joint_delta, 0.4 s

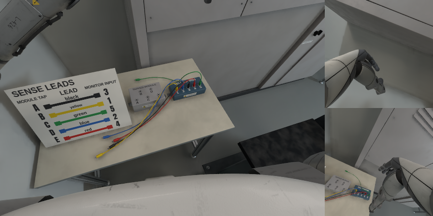R joints 94 62 -45 107 -100 103 -117, 544 -144 558, 0 0 -100, 100 0 0, 104, tips 9 -10 133, 25 112 135, 7 113 135, -11 113 131. L joints 65 47 -38 119 11 -103 33, 704 249 549, 51 50 -70, -85 18 -49, 13, tips 16 -30 122, 18 -71 124, 6 -47 80, -11 -44 71. Torso joints 862. Base. Head -7 58. Camera 125 -8 696, 52 -6 -85, -12 -99 0

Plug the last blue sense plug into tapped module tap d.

R500500500500500500500476i492500500m499441471r499441481 L500500500500500500500501t500501500i500500500m500500500r500499500 B500500500 E500500
